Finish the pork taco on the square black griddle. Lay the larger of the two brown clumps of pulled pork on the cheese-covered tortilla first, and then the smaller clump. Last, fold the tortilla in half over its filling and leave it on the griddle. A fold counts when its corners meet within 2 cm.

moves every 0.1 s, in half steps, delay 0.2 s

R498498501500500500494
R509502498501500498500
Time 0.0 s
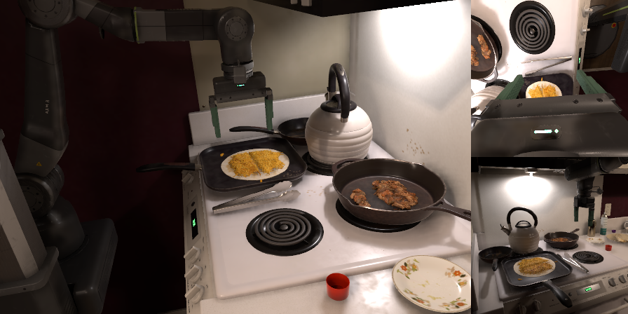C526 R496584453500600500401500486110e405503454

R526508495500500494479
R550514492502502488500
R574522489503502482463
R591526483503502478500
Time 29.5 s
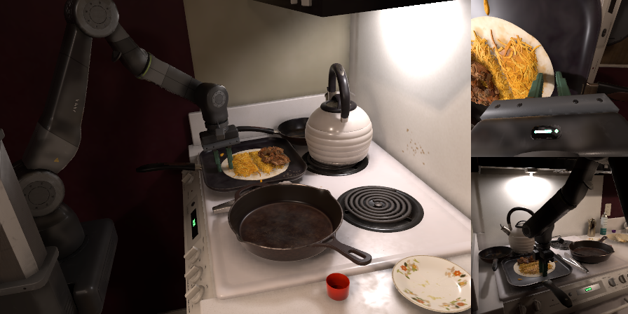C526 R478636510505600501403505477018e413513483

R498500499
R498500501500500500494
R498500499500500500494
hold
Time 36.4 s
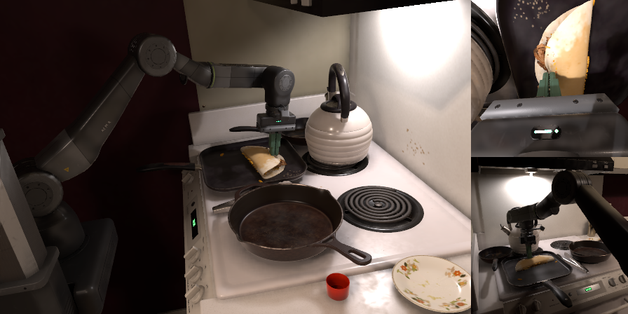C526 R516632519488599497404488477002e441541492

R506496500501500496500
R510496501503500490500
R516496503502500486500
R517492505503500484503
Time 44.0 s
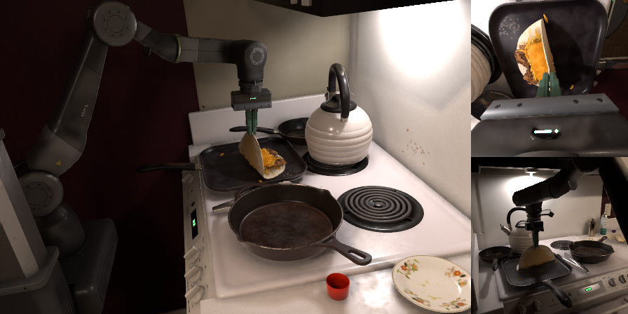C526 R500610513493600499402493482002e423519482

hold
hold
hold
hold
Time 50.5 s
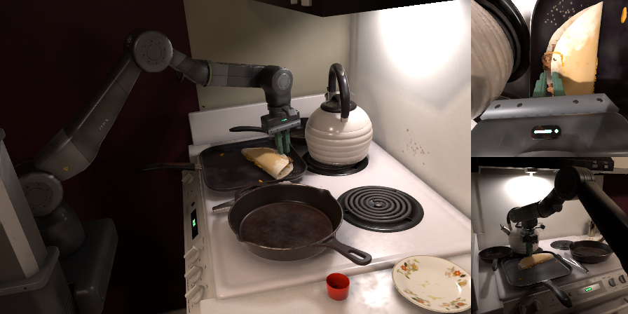C526 R525631519506600503408507462012e439537489

R493448496499500504508
R491454495498500506500
R493464496498500506500
R495480496
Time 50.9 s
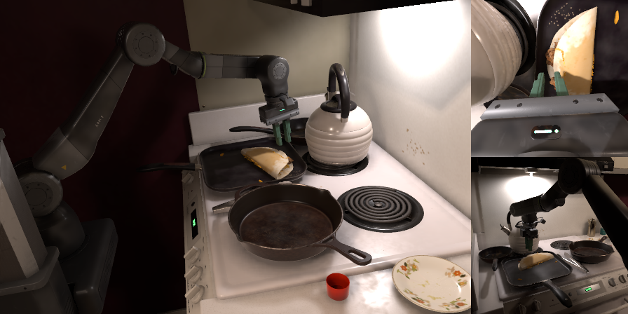C526 R524620519508600504408509462020e436532488

hold
hold
hold
hold
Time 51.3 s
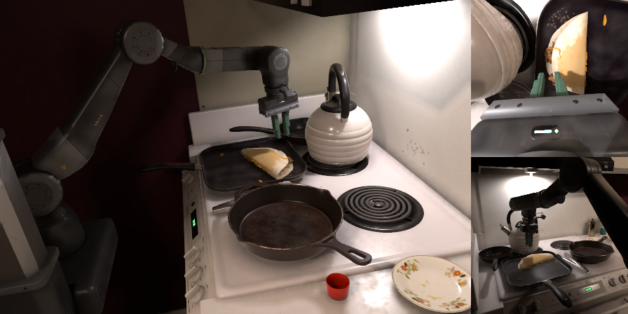C526 R524617518506600503408507462020e436532487

hold
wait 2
R493506502497498503504
R489516503495498509511
R486526506493498515500
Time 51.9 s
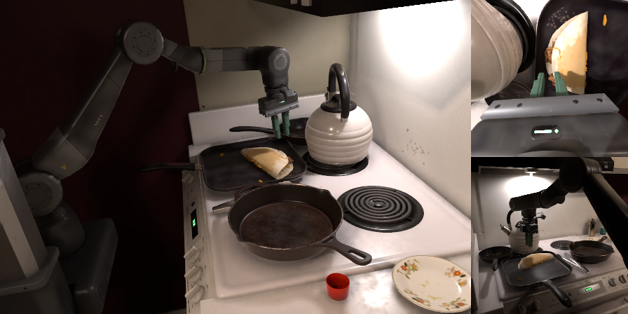C526 R524617518506600503408507462020e436532487

R484532506492496519504
R484536506492496519500
R488532505494498513500
R491528502498498508500
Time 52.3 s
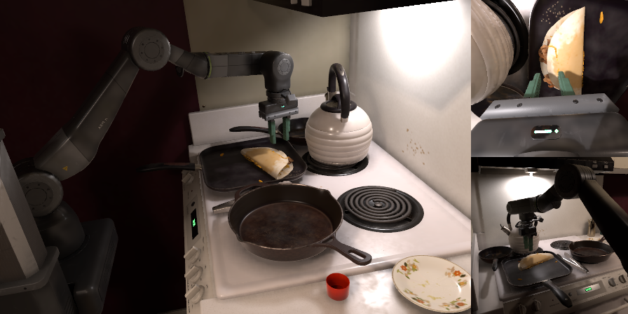C526 R521623520494600497409493459035e441540491

R496524501499500504500
R499524498
R498520499500500500494
R496510499
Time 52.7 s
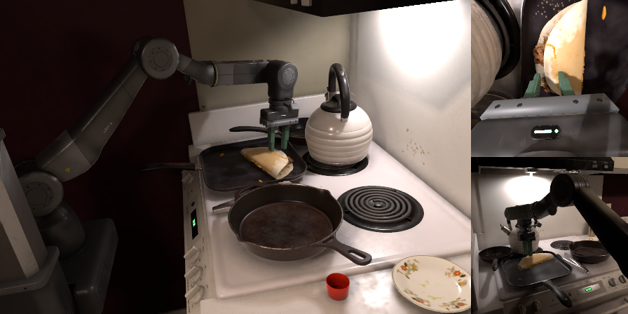C526 R520629520489599495410488459035e443543493

R496502499501500498487
R495500496
R495500496500500500485
R495500496
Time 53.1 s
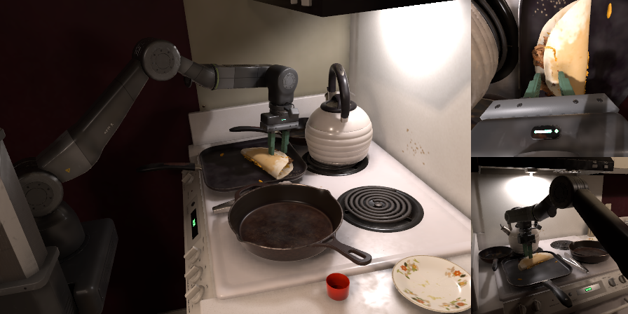C526 R519632520489599495410488459022e443543493

R493500496500500500494
R491500495
R490500497500500500495
R490500497
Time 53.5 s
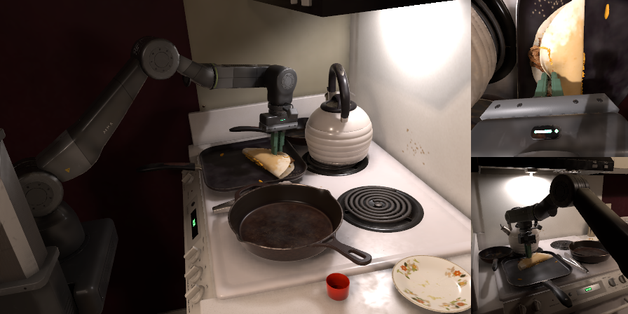C526 R518632520489599495410487459008e442543493

R491498495
R493498496
R493498496
hold
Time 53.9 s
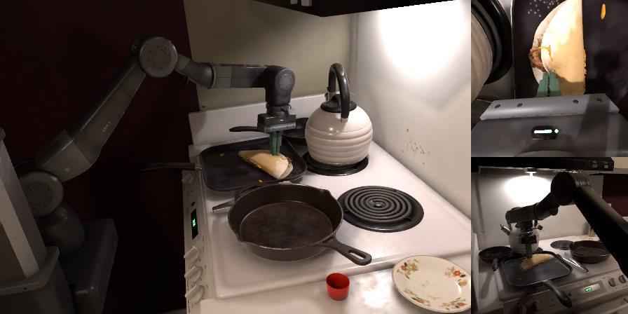C526 R517632519488599495410487459002e441541492

R494498498
R497498497
hold
hold
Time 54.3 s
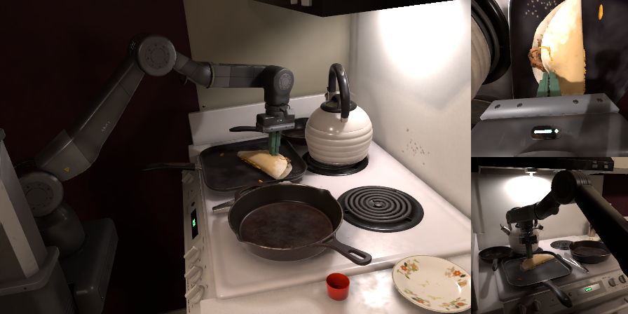C526 R516632519488599495410487459002e441540492

hold
R495486496501498498500
R490472493501496496500
R482462490
R474458488501498496500
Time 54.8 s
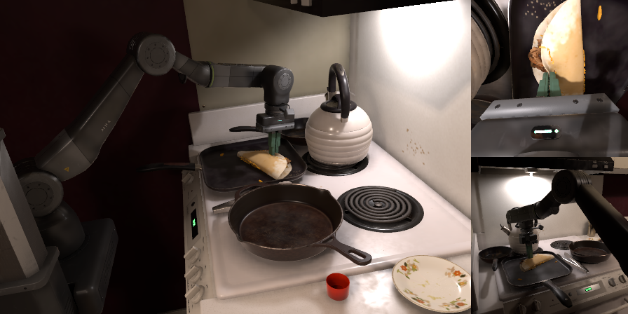C526 R516631518489599495410488458002e440539492

R467462484503496497500
R458468479503496497500
R453482475501496498500
R449494474501496498500
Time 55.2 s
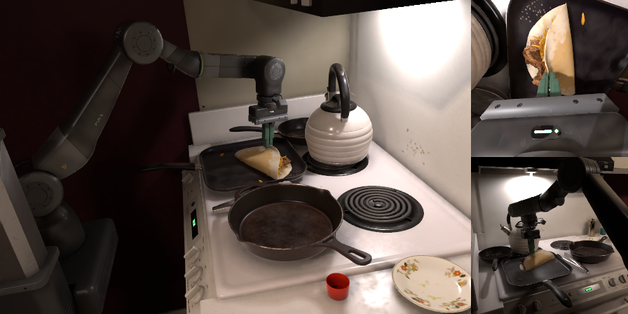C526 R511622516492600496411491456002e434531488

R453510475
R458520479
R469530486
R480532492
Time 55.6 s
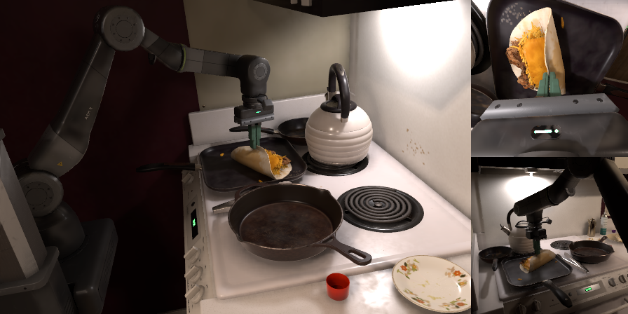C526 R501621510494600497412493454002e426522484

R489532495499500502500
R495528496
R499516498
R498504499
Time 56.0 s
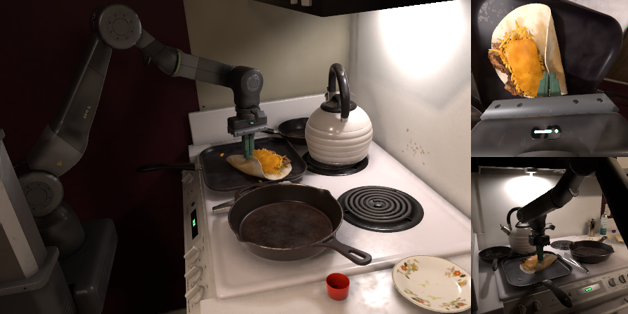C526 R496628508493600497412492454002e425521484

hold
hold
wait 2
R496506501498500501500
R495514503
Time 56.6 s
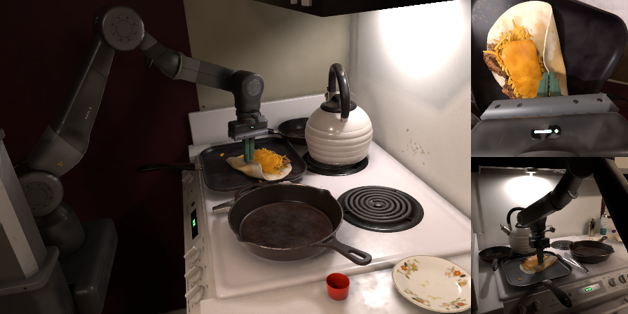C526 R496631508492600496412492454002e426522484

R496516505499500502500
R501514504
R501512504
R501510502500500500511
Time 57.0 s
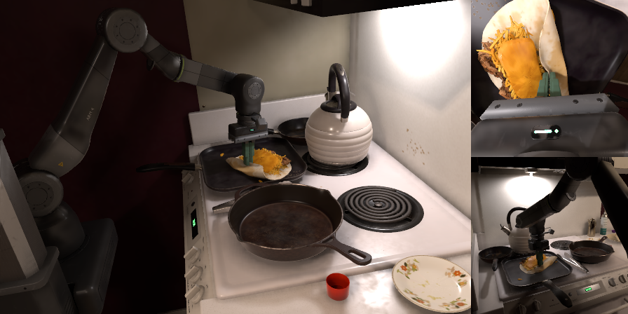C526 R496634509491599495412490454002e427524486

hold
R500504500
hold
hold
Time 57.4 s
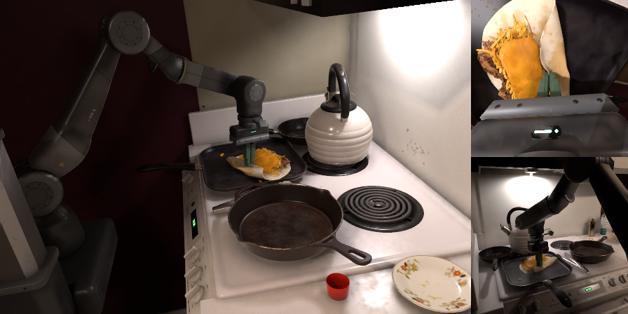C526 R496635510491599495412490454004e429525486

hold
hold
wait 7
R498500499501500496500
R498500499505500491500
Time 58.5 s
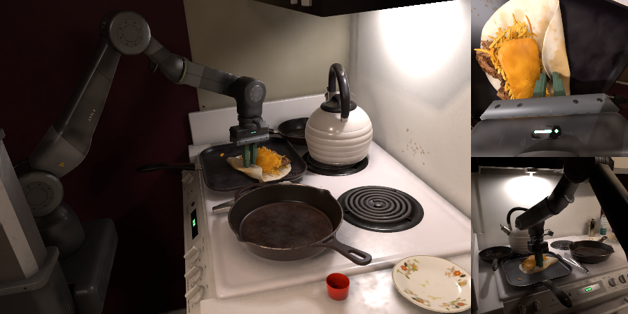C526 R496636510491599495412490454013e429525487

R496500499505500489500
R496500499505500491504
R498502499
R500502500501500498508
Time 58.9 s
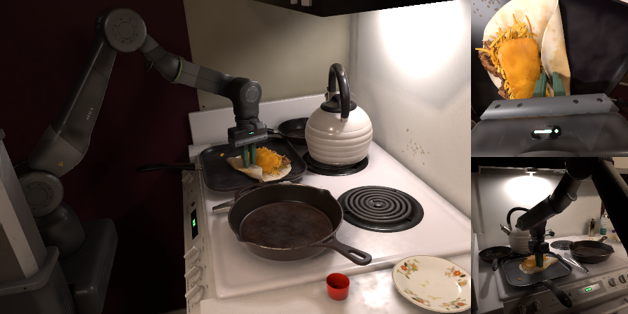C526 R496636510498600499411497454013e426523485

R502502501
R502502501500500500503
hold
R500502500
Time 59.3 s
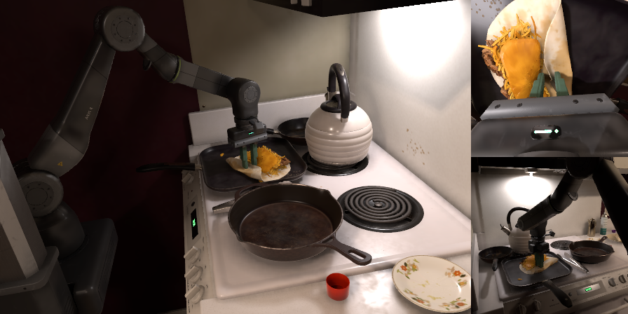C526 R497636510498600499411498454024e427523485

R502502501
hold
hold
R499502502
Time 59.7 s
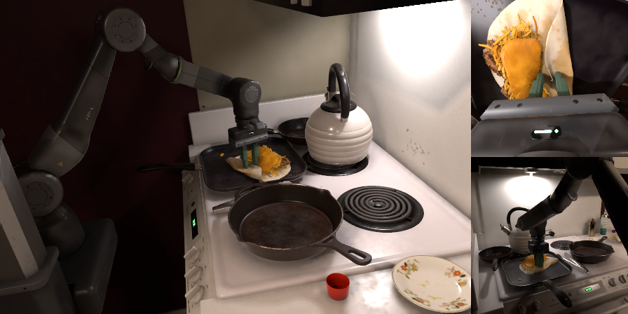C526 R497636510498600499411498454024e427523486

hold
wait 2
R498500499502500499494
R496500499503500497488
R495500496
